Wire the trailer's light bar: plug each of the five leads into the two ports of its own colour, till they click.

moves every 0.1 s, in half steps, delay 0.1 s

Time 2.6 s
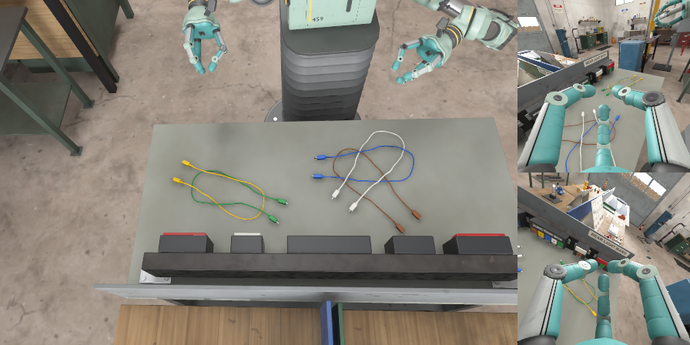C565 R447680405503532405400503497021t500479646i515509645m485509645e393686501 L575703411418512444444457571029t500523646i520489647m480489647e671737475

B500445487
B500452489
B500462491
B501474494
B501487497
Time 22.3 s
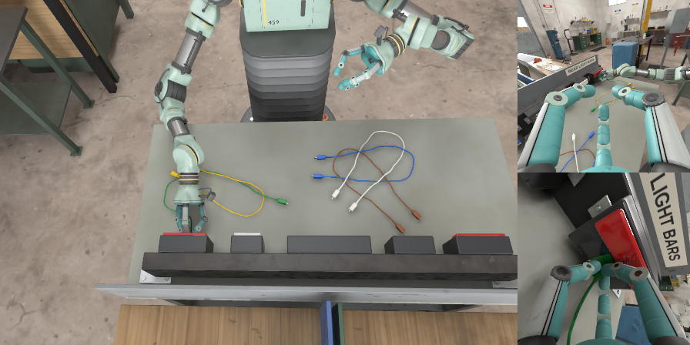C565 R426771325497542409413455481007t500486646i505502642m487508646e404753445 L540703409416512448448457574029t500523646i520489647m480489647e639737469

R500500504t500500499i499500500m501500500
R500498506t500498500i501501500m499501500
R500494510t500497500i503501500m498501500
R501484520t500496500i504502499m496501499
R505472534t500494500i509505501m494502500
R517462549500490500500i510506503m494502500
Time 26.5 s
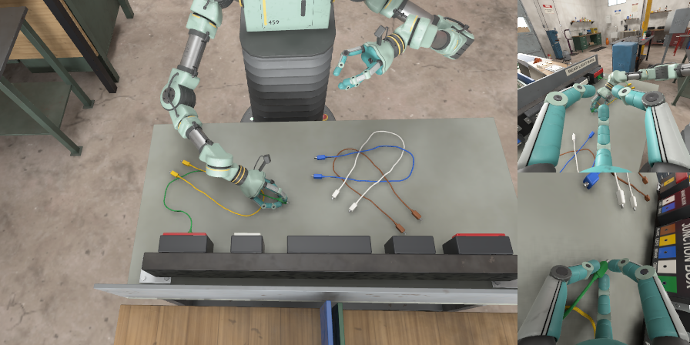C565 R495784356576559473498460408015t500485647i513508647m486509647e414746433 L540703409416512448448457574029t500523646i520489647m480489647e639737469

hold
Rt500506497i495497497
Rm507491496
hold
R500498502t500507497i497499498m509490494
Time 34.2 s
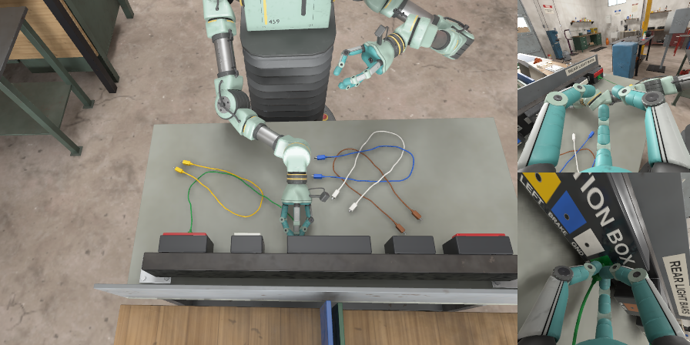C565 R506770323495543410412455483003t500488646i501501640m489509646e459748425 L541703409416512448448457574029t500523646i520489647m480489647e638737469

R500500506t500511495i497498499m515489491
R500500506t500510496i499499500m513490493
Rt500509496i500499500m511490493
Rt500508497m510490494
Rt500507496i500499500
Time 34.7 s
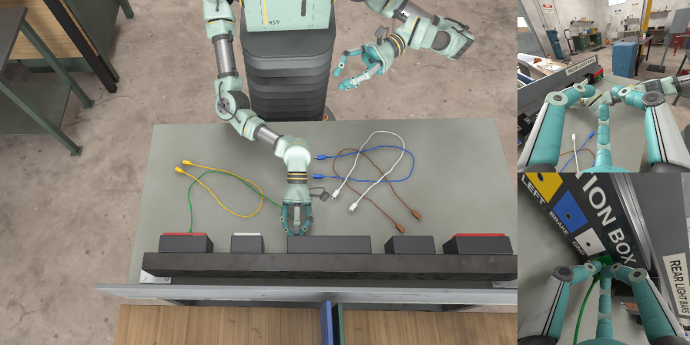C565 R506770323495542409412455484005t500487646i503502641m489510647e459749426 L540703409416512448448457574029t500523646i520489647m480489647e639737469

Rt500506497i501500501m508491495
Ri501500500
Rt500503499m504495498
R498498504t500501500i499500500m501500500
R498496508t500499500i501501500m499501500
R498494510t500497500i502501500m498501500
R495486520t500496500i504502500m496501500
R493472534t500492500i509505502m492502499e482510505
R478456553502502500500t500493500i512506504m493501500e466518511
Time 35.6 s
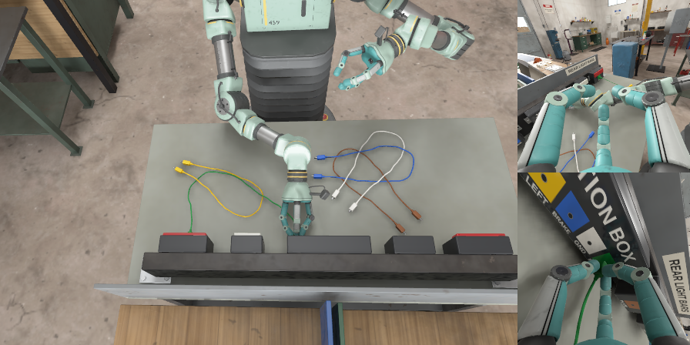C565 R506769326495542410412455483015t500482647i507505642m484512647e457751427 L541703409416512448448457574029t500523646i520489647m480489647e639737469

R454444571504502500500i511506504m496500500e443524516
R426442578508502498500i508504503e427530522
R400450577510502498500i505503502e413530525
R382458568510500498500e405526529
R372468562512500500500i502501501m500499500e401520531
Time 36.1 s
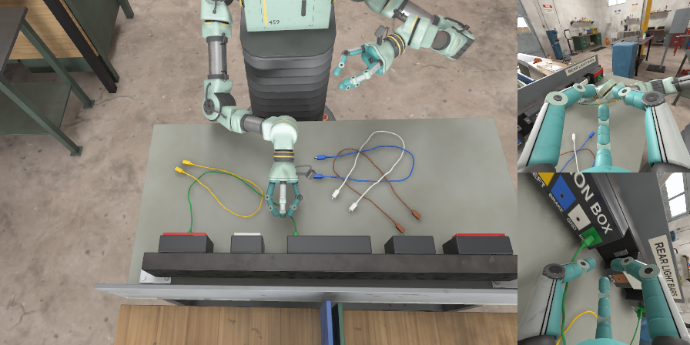C565 R492760339495547412412456482029t500477647i518511646m480512647e442756431 L540703409416512448448457574029t500523646i520489647m480489647e639737469

R368474556512502500500e399512533
R366476554512502500500e399506533
R366478554510502500500e397500537
R366476552510502500500e397494539
R366478552510502500500e397488543
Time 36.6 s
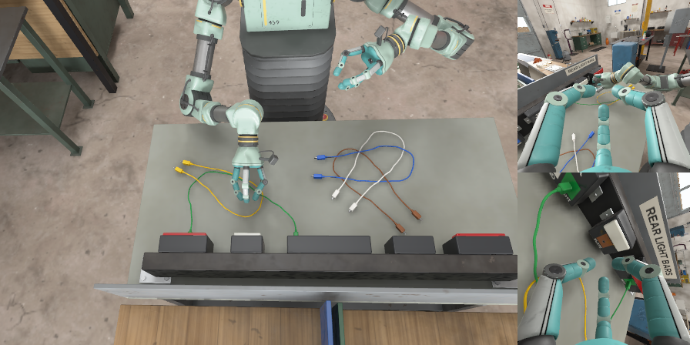C565 R466756350494553416412458479029t500477647i519511647m480511647e421758439 L540703409416512448448457574029t500523646i520489647m480489647e639737469

R366476552512502498500e395480545
R366478554512500498500
R366478554512500498500
R374478550510500500500
R387480545510502500500
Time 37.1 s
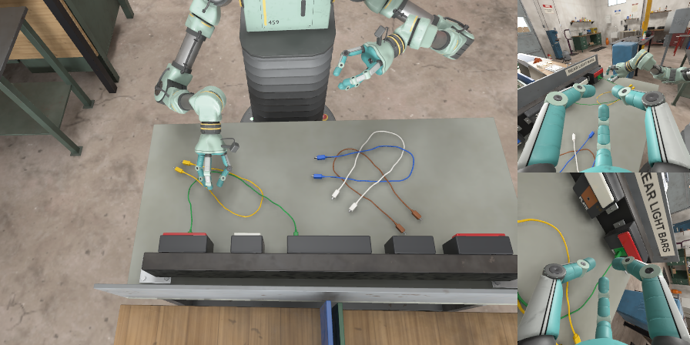C565 R439752360495560420411460476029t500477647i519511647m480511647e400753449 L540703409416512448448457574029t500523646i520489647m480489647e639737469

R407484537508502500500
R429486528
R451490521504500500500
hold
hold
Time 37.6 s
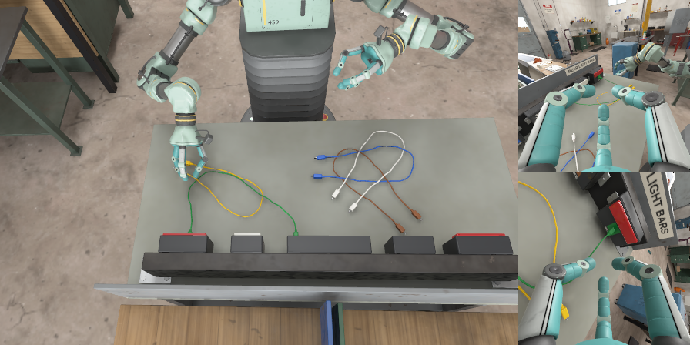C565 R425750366494563423411461475029t500477647i519511647m480511647e389749457 L540703409416512448448457574029t500523646i520489647m480489647e639737469

hold
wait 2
R500498502 L498498504502500502500
L494496506508502508500e498504498
L490496508516506516500e496506498
L484494508527510527500e494508496
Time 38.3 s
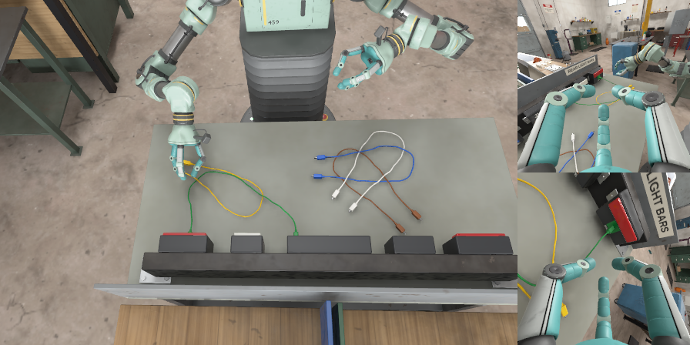C565 R425750366494563423411461475029t500477647i519511647m480511647e389748457 L540703409415511448449454573029t500523646i520489647m480489647e638737469

L480490509539514539500e492512496
L478486507551516550500e490516496
L478480505562518560500e488520496
L480476499574520568500e486524494
L486474490586520579500e482526493
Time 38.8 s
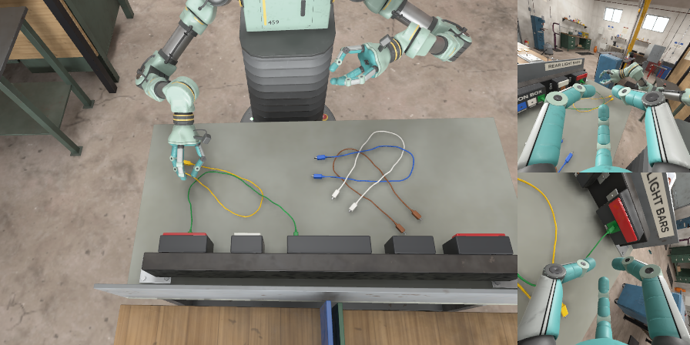C565 R425750366494563423411461475029t500477647i519511647m480511647e389748457 L536701411409498459475422557029t500523646i520489647m480489647e637740469

L497474476595520585500e482528495
L507478458603520591500e482530497
L520484441609518595500e480532495
L530498425613516598500e478534497
L539516409617512600500
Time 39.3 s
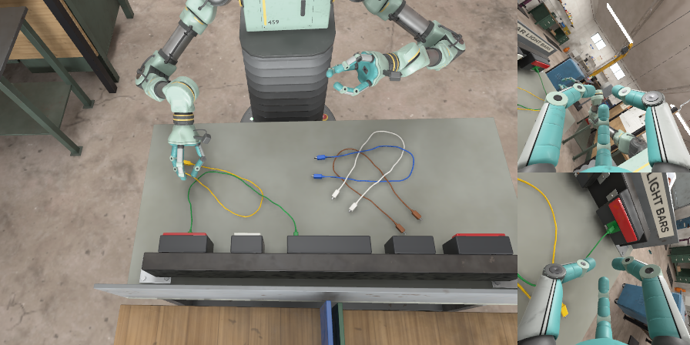C565 R425750366494563423411461475029t500477647i519511647m480511647e389748457 L536696403413470460536407493029t500523646i520489647m480489647e634746468

L547538397619508600500
L551564392617504600500
L553588392615500596500
L553608398609496591500
L551622408603494585500e482524499
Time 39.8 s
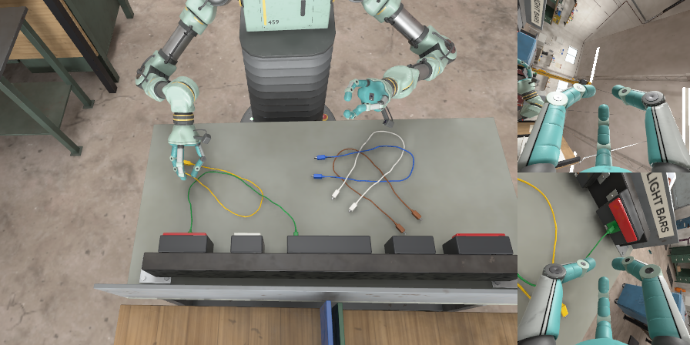C565 R425750366494563423411461475029t500477647i519511647m480511647e389748457 L546706382437460433577480439029t500523646i520489647m480489647e630752469

L544632421594490577500e484522500
L538634437586488569500
L531626453574486558500
L527614467565486548500e488514500
L521594477551488538500e492508498
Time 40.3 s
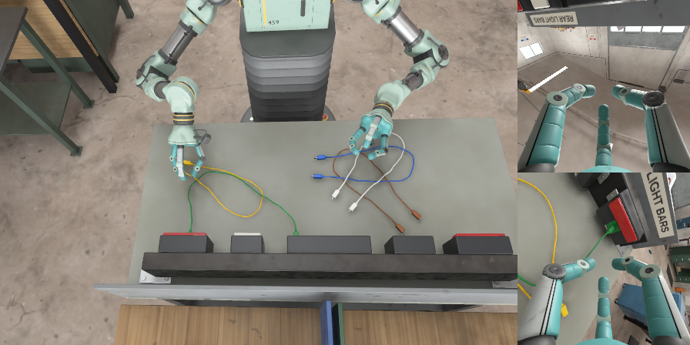C565 R425750366494563423411461475029t500477647i519511647m480511647e389748457 L555733366458483411571554455029t500523646i520489647m480489647e626757470

L514572486537490527500e494504496
L508546494523492517500
L504524498514496508500
hold
hold
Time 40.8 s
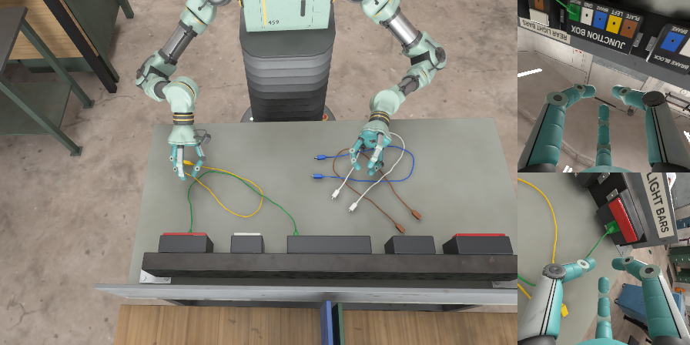C565 R425750366494563423411461475029t500477647i519511647m480511647e389748457 L558745363465496407563573473029t500523646i520489647m480489647e626757470

hold
hold
L500502502504498504500
L500506500508498508500
L500512498516496514500
L500516496521496521500
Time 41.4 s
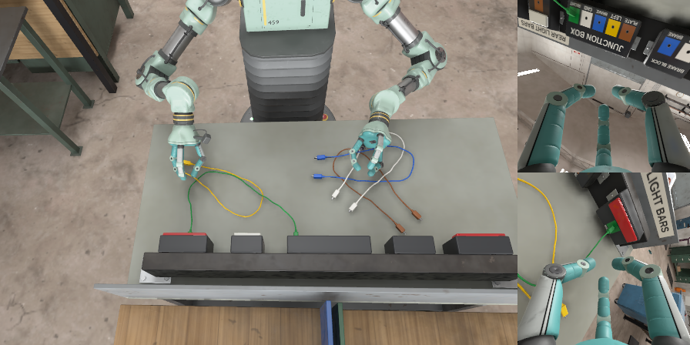C565 R425750366494563423411461475029t500477647i519511647m480511647e389748457 L558746363465498406562575476029t500523646i520489647m480489647e626758469

L500518496527494527500
L500520496531494531500
L500522494535494533500
L500524494535494533500
L500524494535492533500
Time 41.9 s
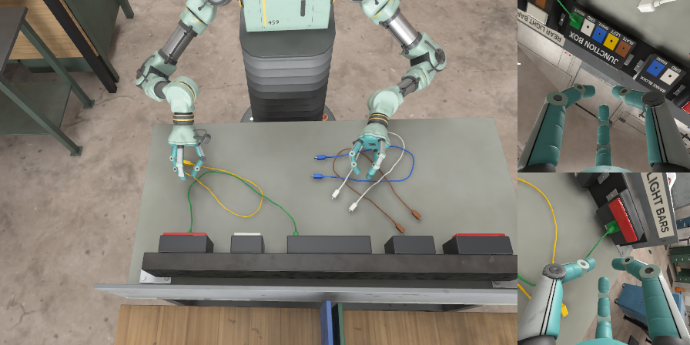C565 R425750366494563423411461475029t500477647i519511647m480511647e389748457 L558751362468511406546589495029t500523646i520489647m480489647e625757467

L500524494535492533500
L500522494535492533500
L500524494535494533500
L502522494535494533500
L502524494537494533500
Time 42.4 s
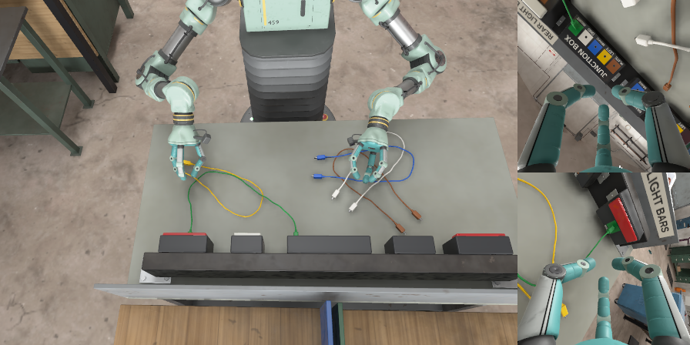C565 R425750366494563423411461475029t500477647i519511647m480511647e389748457 L558757360468526409524595519029t500523646i520489647m480489647e624756464

L502524494537492533500
L502524494537492533500
L500524494535492533500
L502522494535492533500
L502524494535492533500
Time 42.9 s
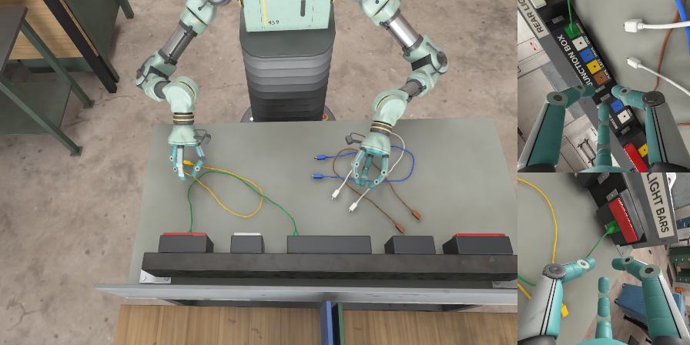C565 R425750366494563423411461475029t500477647i519511647m480511647e389748457 L559763359465541416501590543029t500523646i520489647m480489647e624753460

L502524494535494533500
L502524494535494533500
L502524496535494533500
L502524496535492533500
L502524496535492533500
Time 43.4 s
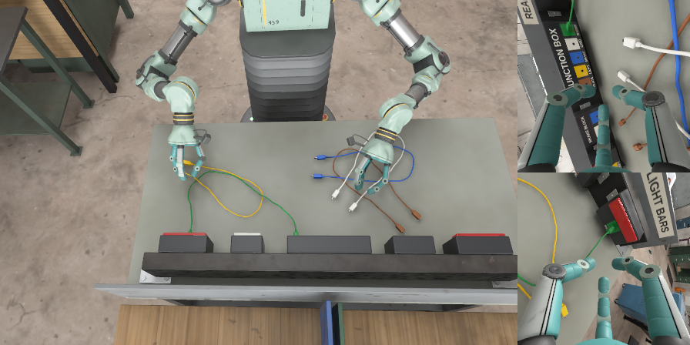C565 R425750366494563423411461475029t500477647i519511647m480511647e389748457 L559769357458552425479575563029t500523646i520489647m480489647e624751457

L502524496535492535500
L500524496535494533500
L500524498533494531500
L500520498527494527500
L502518500521496521500
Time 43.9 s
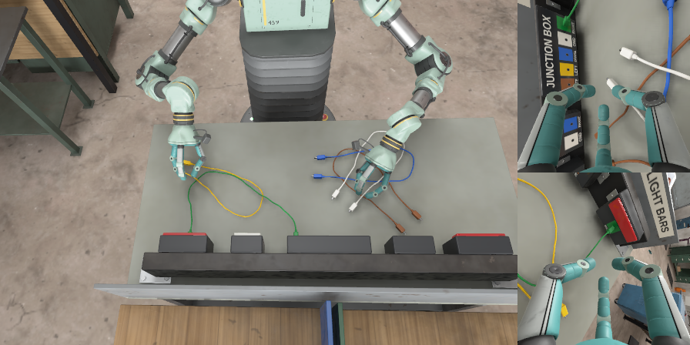C565 R425750366494563423411461475029t500477647i519511647m480511647e389748457 L559774356449558436461550577029t500523646i520489647m480489647e624749455

L502516500514496512500
L502510500508498506500
L500504502
hold
hold
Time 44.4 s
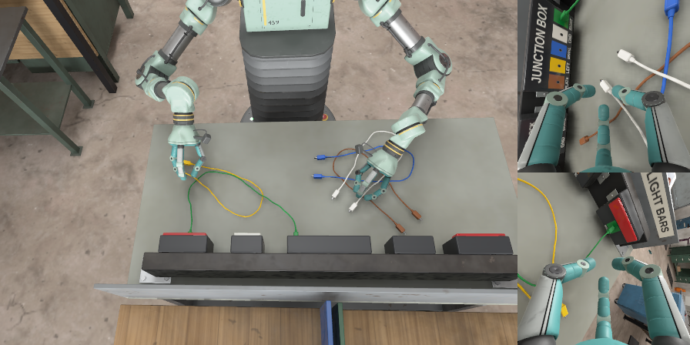C565 R425750366494563423411461475029t500477647i519511647m480511647e389748457 L559777356446559440456541580029t500523646i520489647m480489647e623749454

L490502492
L483506481
L475514471
L473520469500502502500
L479526475
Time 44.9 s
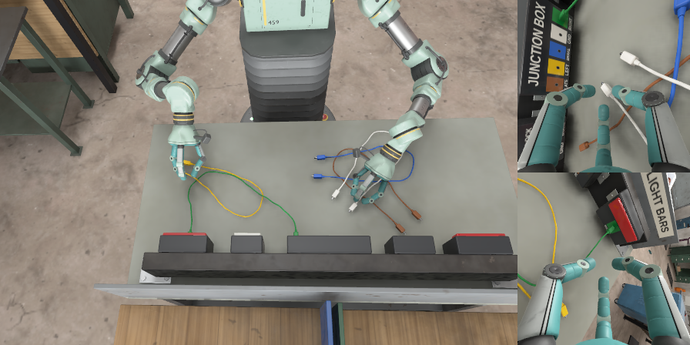C565 R425750366494563423411461475029t500477647i519511647m480511647e389748457 L556779352445559440456541580029t500523646i520489647m480489647e619751451

L485526484t500496500i496502500m504502500
L490522492500500500500t500488500i490506500m510506500
L496516498t500497499i496502498m504502498
L498510500t500498500i498501500m502501500
L500506502t500499499i499501499m502502499
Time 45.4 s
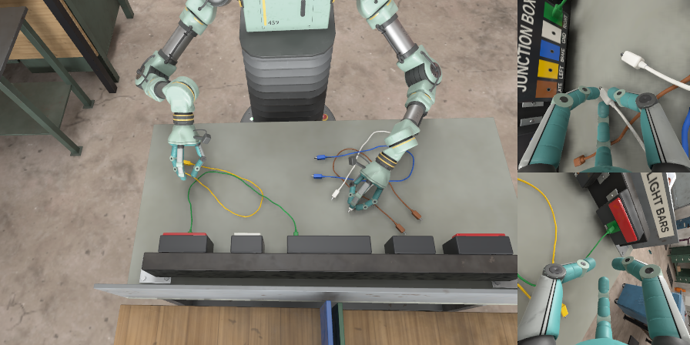C565 R425750366494563423411461475029t500477647i519511647m480511647e389748457 L554784350445558441456540580017t500517646i514492646m486491646e616753449

Lt500494499i494504498m506504498
Lt500493498i491506496m509506496
hold
Li496502498m507507496
Lm506508496
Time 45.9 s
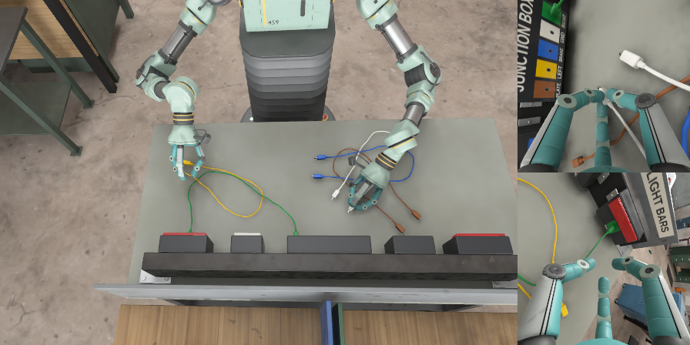C565 R425750366494563423411461475029t500477647i519511647m480511647e389748457 L554784350445558441456540580008t500513646i506497643m489490646e616753449

hold
L498494500t500493497i496502498m509510494
L496486500t500492496i495502497m510511493
L488470500500494500500
L480452499498486500500t500495498i500499500m506508496
